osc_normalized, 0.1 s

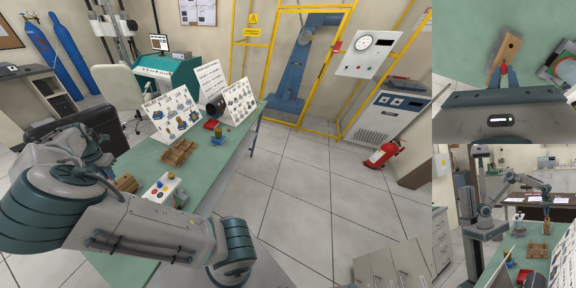R 555 253 1019, 1 -1 -100, -57 -82 0, 14. Base. Camera -8 101 1528, 61 -44 -66, -59 -81 0

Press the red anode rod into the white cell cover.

[-0.002, -0.001, 0.110, 0.000, -0.001, -0.006, 0.99, 0.000, 0.000, 0.000]
